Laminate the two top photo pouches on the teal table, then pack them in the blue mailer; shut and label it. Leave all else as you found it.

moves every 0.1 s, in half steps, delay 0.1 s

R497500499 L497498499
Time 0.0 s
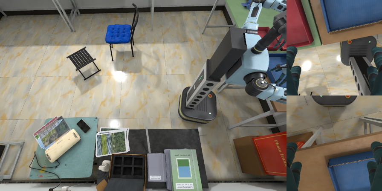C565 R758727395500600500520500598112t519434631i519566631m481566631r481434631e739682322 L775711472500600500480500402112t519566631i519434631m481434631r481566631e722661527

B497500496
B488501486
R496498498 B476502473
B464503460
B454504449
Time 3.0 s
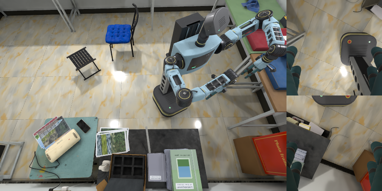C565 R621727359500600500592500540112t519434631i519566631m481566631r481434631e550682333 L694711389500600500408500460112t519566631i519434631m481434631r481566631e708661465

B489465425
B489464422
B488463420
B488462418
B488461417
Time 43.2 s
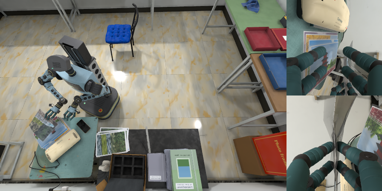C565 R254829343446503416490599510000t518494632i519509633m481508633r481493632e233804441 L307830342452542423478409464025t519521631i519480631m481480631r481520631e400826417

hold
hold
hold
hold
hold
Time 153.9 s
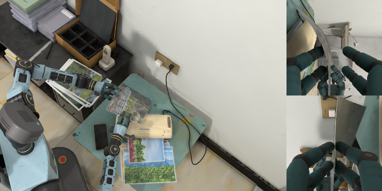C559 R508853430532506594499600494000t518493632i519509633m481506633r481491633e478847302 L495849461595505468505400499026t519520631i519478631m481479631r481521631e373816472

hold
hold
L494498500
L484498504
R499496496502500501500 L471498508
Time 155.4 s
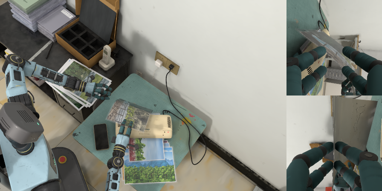C559 R510841410524502597500600498000t518493632i519509633m481506633r481491633e484837281 L482858465597521487521402498025t519520631i519479631m481479631r481521631e361809471

R524464403494486500500 L509546498500474527500
R525464401494486500500 L521548493499474531500e495626430
R526464401494484500500 L531550488497476530500e519618433
R526464401494484500500 L535552485497476532500e538602442
R526464401494484500500 L535552485497476532500e551584452
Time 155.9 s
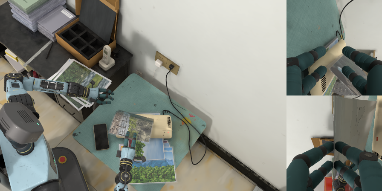C559 R515834390513507599500600493000t518493632i519509633m481506633r481491633e486820263 L486869464591541503541409504024t519520631i519479631m481479631r481521631e360833458

R526464401494486500500 L535550485497476532500e560568465
R526464401494486500500 L536550483497476530500e568554474
R526466403493486502500 L536550483497476530500e571542483
R525466405494484500500 L535548485497476530500e575534486
R522470417496486501500 L531542488499480527500e569528485
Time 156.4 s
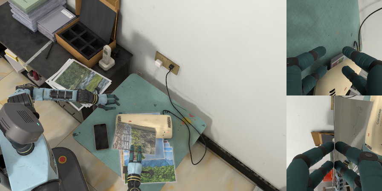C559 R520827370504512599500599488000t518493632i519509633m481506633r481491633e480806251 L493881461578560516559420515024t519520631i519479631m481479631r481521631e374844452

R517476434496490501500 L524532490498484520500
R511482455 L515522492498490514500
R505490474500496500500
hold
R499498498500498500500
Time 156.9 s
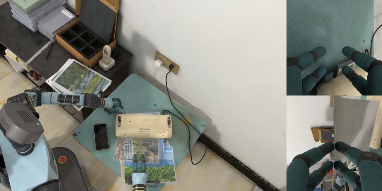C559 R523824360499514599500599486000t518493632i519509633m481506633r481491633e477800247 L496885460570568521565427520024t519520631i519479631m481479631r481521631e381847450

L500498500
hold
hold
hold
hold
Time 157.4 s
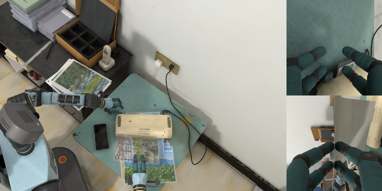C559 R523824360498514599500599486000t518493632i519509633m481506633r481491633e477800247 L496885460570568521565427520024t519520631i519479631m481479631r481521631e381847450

hold
R499498502
hold
hold
hold
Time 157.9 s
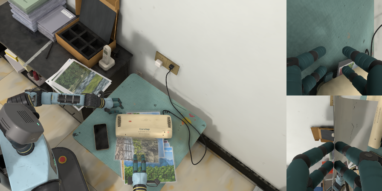C559 R523824361498514599500599486000t518493632i519509633m481506633r481491633e477801247 L496885460570568521565427520024t519520631i519479631m481479631r481521631e381847450

hold
hold
hold
hold
hold
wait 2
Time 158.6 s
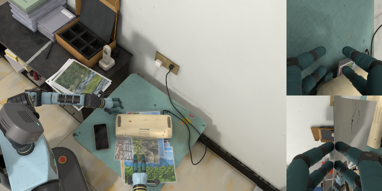C559 R523824361498514599500599486000t518493632i519509633m481506633r481491633e477801247 L496885460570568521565427520024t519520631i519479631m481479631r481521631e381847450

hold
hold
hold
hold
hold
hold
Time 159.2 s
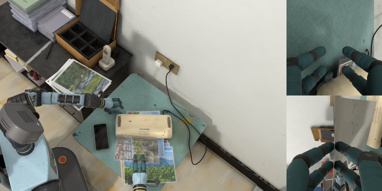C559 R523824361498514599500599486000t518493632i519509633m481506633r481491633e477801247 L496885460570568521565427520024t519520631i519479631m481479631r481521631e381847450

hold
hold
hold
hold
hold
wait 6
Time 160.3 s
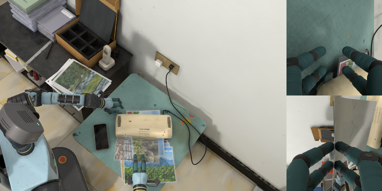C559 R523824361498514599500599486000t518493632i519509633m481506633r481491633e477801247 L496885460570568521565427520024t519520631i519479631m481479631r481521631e381847450

hold
hold
hold
hold
hold
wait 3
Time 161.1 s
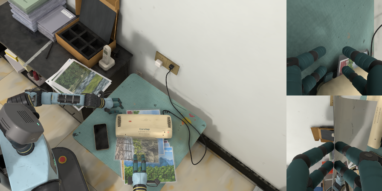C559 R523824361498514599500599486000t518493632i519509633m481506633r481491633e477801247 L496885460570568521565427520024t519520631i519479631m481479631r481521631e381847450

hold
hold
hold
hold
hold
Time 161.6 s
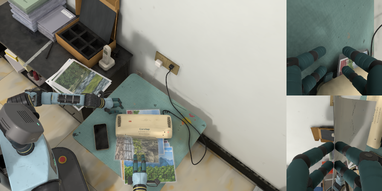C559 R523824361498514599500599486000t518493632i519509633m481506633r481491633e477801247 L496885460570568521565427520024t519520631i519479631m481479631r481521631e381847450

hold
hold
hold
hold
hold
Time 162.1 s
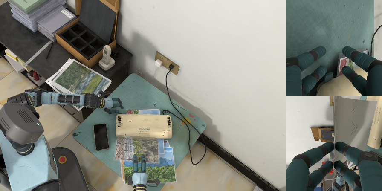C559 R523824361498514599500599486000t518493632i519509633m481506633r481491633e477801247 L496885460570568521565427520024t519520631i519479631m481479631r481521631e381847450

hold
hold
hold
hold
hold
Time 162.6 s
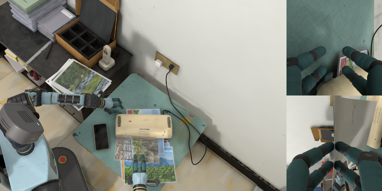C559 R523824361498514599500599486000t518493632i519509633m481506633r481491633e477801247 L496885460570568521565427520024t519520631i519479631m481479631r481521631e381847450

hold
hold
hold
hold
hold
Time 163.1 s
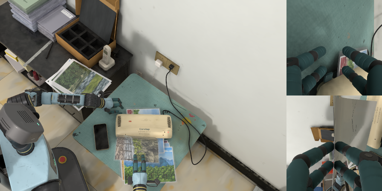C559 R523824361498514599500599486000t518493632i519509633m481506633r481491633e477801247 L496885460570568521565427520024t519520631i519479631m481479631r481521631e381847450

hold
hold
hold
hold
hold
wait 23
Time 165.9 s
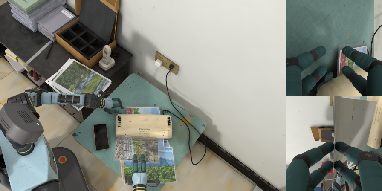C559 R523824361498514599500599486000t518493632i519509633m481506633r481491633e477801247 L496885460570568521565427520024t519520631i519479631m481479631r481521631e381847450

hold
hold
hold
hold
hold
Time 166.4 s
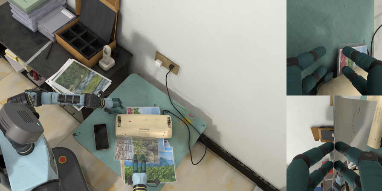C559 R523824361498514599500599486000t518493632i519509633m481506633r481491633e477801247 L496885460570568521565427520024t519520631i519479631m481479631r481521631e381847450

hold
hold
hold
hold
hold
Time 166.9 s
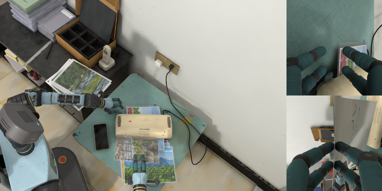C559 R523824361498514599500599486000t518493632i519509633m481506633r481491633e477801247 L496885460570568521565427520024t519520631i519479631m481479631r481521631e381847450

hold
hold
hold
hold
hold
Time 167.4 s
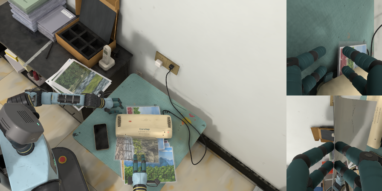C559 R523824361498514599500599486000t518493632i519509633m481506633r481491633e477801247 L496885460570568521565427520024t519520631i519479631m481479631r481521631e381847450

hold
hold
hold
hold
hold
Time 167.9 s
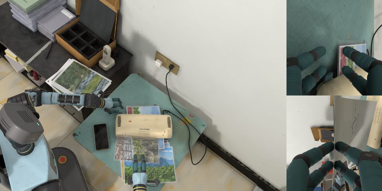C559 R523824361498514599500599486000t518493632i519509633m481506633r481491633e477801247 L496885460570568521565427520024t519520631i519479631m481479631r481521631e381847450

hold
hold
hold
hold
hold
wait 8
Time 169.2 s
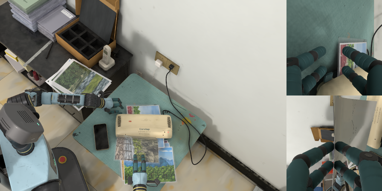C559 R523824361498514599500599486000t518493632i519509633m481506633r481491633e477801247 L496885460570568521565427520024t519520631i519479631m481479631r481521631e381847450

hold
hold
hold
hold
hold
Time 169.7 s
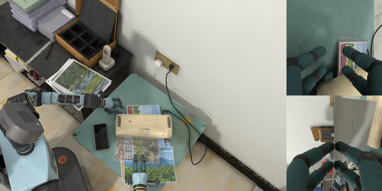C559 R523824361498514599500599486000t518493632i519509633m481506633r481491633e477801247 L496885460570568521565427520024t519520631i519479631m481479631r481521631e381847450

hold
hold
hold
hold
hold
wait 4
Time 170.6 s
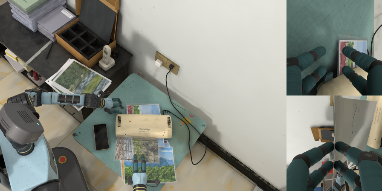C559 R523824361498514599500599486000t518493632i519509633m481506633r481491633e477801247 L496885460570568521565427520024t519520631i519479631m481479631r481521631e381847450

hold
hold
hold
hold
hold
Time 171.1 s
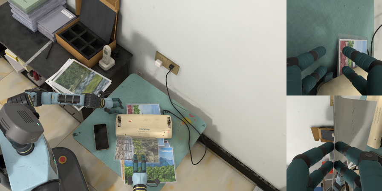C559 R523824361498514599500599486000t518493632i519509633m481506633r481491633e477801247 L496885460570568521565427520024t519520631i519479631m481479631r481521631e381847450

hold
hold
hold
hold
hold
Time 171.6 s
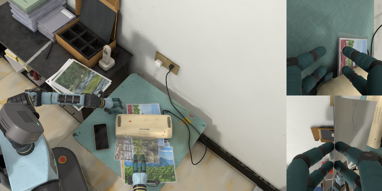C559 R523824361498514599500599486000t518493632i519509633m481506633r481491633e477801247 L496885460570568521565427520024t519520631i519479631m481479631r481521631e381847450

hold
hold
hold
hold
hold
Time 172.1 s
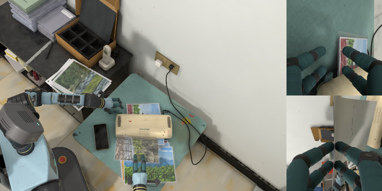C559 R523824361498514599500599486000t518493632i519509633m481506633r481491633e477801247 L496885460570568521565427520024t519520631i519479631m481479631r481521631e381847450

hold
hold
hold
hold
hold
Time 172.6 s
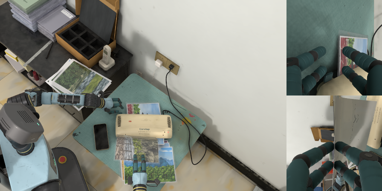C559 R523824361498514599500599486000t518493632i519509633m481506633r481491633e477801247 L496885460570568521565427520024t519520631i519479631m481479631r481521631e381847450

hold
hold
hold
hold
hold
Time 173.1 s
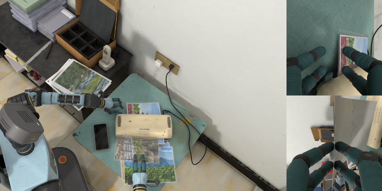C559 R523824361498514599500599486000t518493632i519509633m481506633r481491633e477801247 L496885460570568521565427520024t519520631i519479631m481479631r481521631e381847450

hold
hold
hold
hold
hold
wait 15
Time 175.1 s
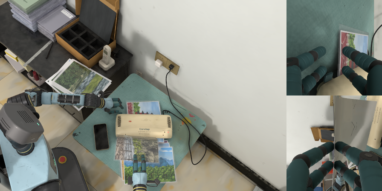C559 R523824361498514599500599486000t518493632i519509633m481506633r481491633e477801247 L496885460570568521565427520024t519520631i519479631m481479631r481521631e381847450

hold
hold
hold
hold
hold
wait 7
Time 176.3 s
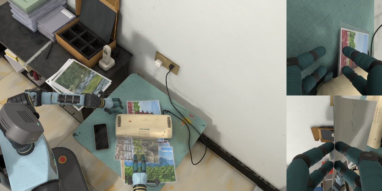C559 R523824361498514599500599486000t518493632i519509633m481506633r481491633e477801247 L496885460570568521565427520024t519520631i519479631m481479631r481521631e381847450

hold
hold
hold
hold
hold
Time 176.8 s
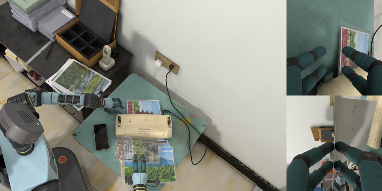C559 R523824361498514599500599486000t518493632i519509633m481506633r481491633e477801247 L496885460570568521565427520024t519520631i519479631m481479631r481521631e381847450

hold
hold
hold
hold
hold
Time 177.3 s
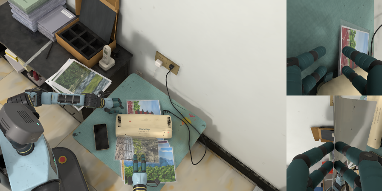C559 R523824361498514599500599486000t518493632i519509633m481506633r481491633e477801247 L496885460570568521565427520024t519520631i519479631m481479631r481521631e381847450

hold
hold
hold
hold
hold
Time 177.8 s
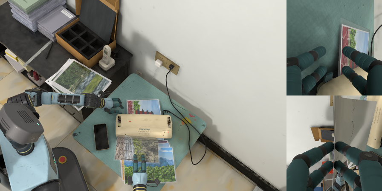C559 R523824361498514599500599486000t518493632i519509633m481506633r481491633e477801247 L496885460570568521565427520024t519520631i519479631m481479631r481521631e381847450

hold
hold
hold
hold
hold
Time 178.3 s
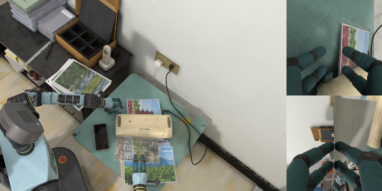C559 R523824361498514599500599486000t518493632i519509633m481506633r481491633e477801247 L496885460570568521565427520024t519520631i519479631m481479631r481521631e381847450

hold
hold
hold
hold
hold
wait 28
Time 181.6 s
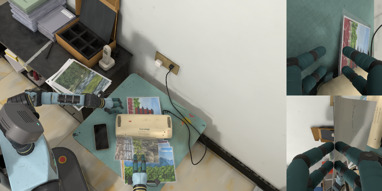C559 R523824361498514599500599486000t518493632i519509633m481506633r481491633e477801247 L496885460570568521565427520024t519520631i519479631m481479631r481521631e381847450

hold
hold
hold
hold
hold
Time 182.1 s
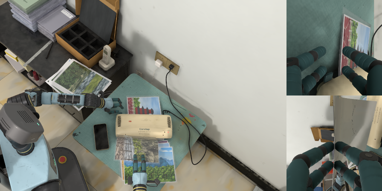C559 R523824361498514599500599486000t518493632i519509633m481506633r481491633e477801247 L496885460570568521565427520024t519520631i519479631m481479631r481521631e381847450

hold
hold
hold
hold
hold
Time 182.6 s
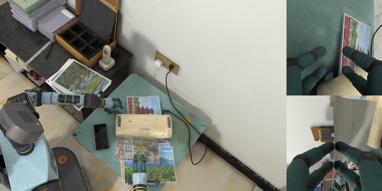C559 R523824361498514599500599486000t518493632i519509633m481506633r481491633e477801247 L496885460570568521565427520024t519520631i519479631m481479631r481521631e381847450

hold
hold
hold
hold
hold
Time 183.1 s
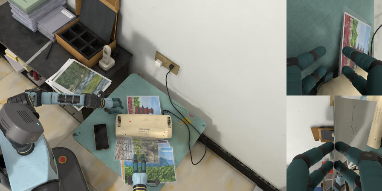C559 R523824361498514599500599486000t518493632i519509633m481506633r481491633e477801247 L496885460570568521565427520024t519520631i519479631m481479631r481521631e381847450

hold
hold
hold
hold
hold
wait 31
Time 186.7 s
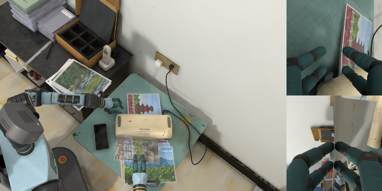C559 R523824361498514599500599486000t518493632i519509633m481506633r481491633e477801247 L496885460570568521565427520024t519520631i519479631m481479631r481521631e381847450

hold
hold
hold
hold
hold
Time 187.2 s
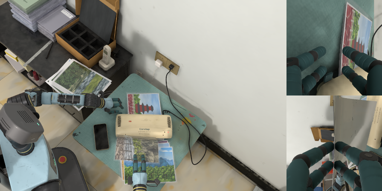C559 R523824361498514599500599486000t518493632i519509633m481506633r481491633e477801247 L496885460570568521565427520024t519520631i519479631m481479631r481521631e381847450

hold
hold
hold
hold
hold
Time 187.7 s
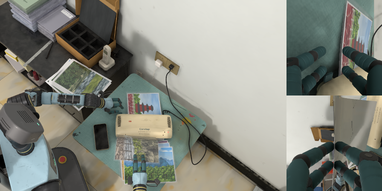C559 R523824361498514599500599486000t518493632i519509633m481506633r481491633e477801247 L496885460570568521565427520024t519520631i519479631m481479631r481521631e381847450

hold
hold
hold
hold
hold
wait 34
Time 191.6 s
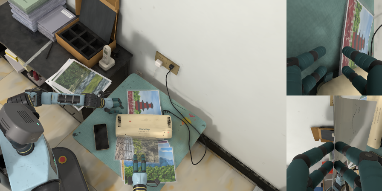C559 R523824361498514599500599486000t518493632i519509633m481506633r481491633e477801247 L496885460570568521565427520024t519520631i519479631m481479631r481521631e381847450

hold
hold
hold
hold
hold
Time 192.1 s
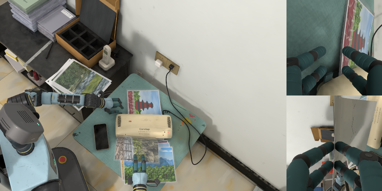C559 R523824361498514599500599486000t518493632i519509633m481506633r481491633e477801247 L496885460570568521565427520024t519520631i519479631m481479631r481521631e381847450

hold
hold
hold
hold
hold
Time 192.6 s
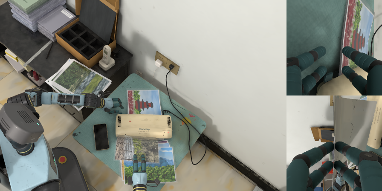C559 R523824361498514599500599486000t518493632i519509633m481506633r481491633e477801247 L496885460570568521565427520024t519520631i519479631m481479631r481521631e381847450

hold
hold
hold
hold
hold
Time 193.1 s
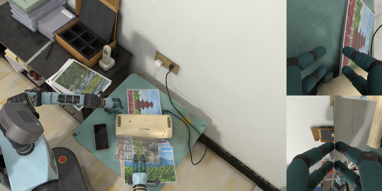C559 R523824361498514599500599486000t518493632i519509633m481506633r481491633e477801247 L496885460570568521565427520024t519520631i519479631m481479631r481521631e381847450

hold
hold
hold
hold
hold
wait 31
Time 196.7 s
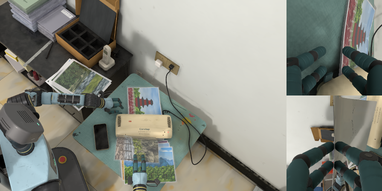C559 R523824361498514599500599486000t518493632i519509633m481506633r481491633e477801247 L496885460570568521565427520024t519520631i519479631m481479631r481521631e381847450

hold
hold
hold
hold
hold
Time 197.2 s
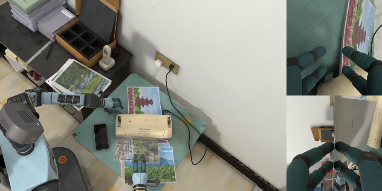C559 R523824361498514599500599486000t518493632i519509633m481506633r481491633e477801247 L496885460570568521565427520024t519520631i519479631m481479631r481521631e381847450

hold
hold
hold
hold
hold
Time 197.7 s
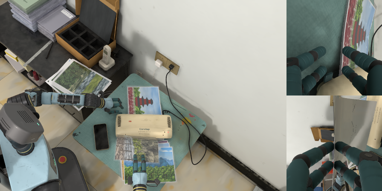C559 R523824361498514599500599486000t518493632i519509633m481506633r481491633e477801247 L496885460570568521565427520024t519520631i519479631m481479631r481521631e381847450

hold
hold
hold
hold
hold
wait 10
